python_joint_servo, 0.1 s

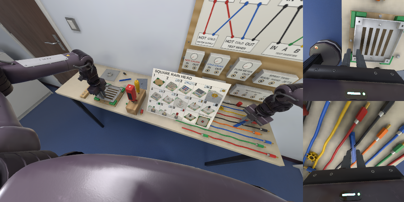R joints 95 65 -121 68 -66 12 -26, 482 -521 43, 0 1 -100, -85 -53 0, 14. L joints 103 59 -123 82 -69 10 13, 509 414 82, 0 0 -100, 99 -17 0, 14. Torso joints 784. Base. Camera 128 11 635, 58 9 -81, 16 -99 0
right.servo_j([1.661, 1.131, -2.117, 1.194, -1.145, 0.207, -0.456])
right.gripper.move(0.014)
left.servo_j([1.803, 1.022, -2.154, 1.426, -1.199, 0.170, 0.231])
left.gripper.move(0.014)
torso.move(0.784)
base.move(0.000, 0.000, 0.000)

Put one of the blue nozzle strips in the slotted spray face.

right.servo_j([1.652, 1.125, -2.117, 1.190, -1.136, 0.204, -0.452])
left.servo_j([1.802, 1.020, -2.154, 1.423, -1.199, 0.171, 0.230])
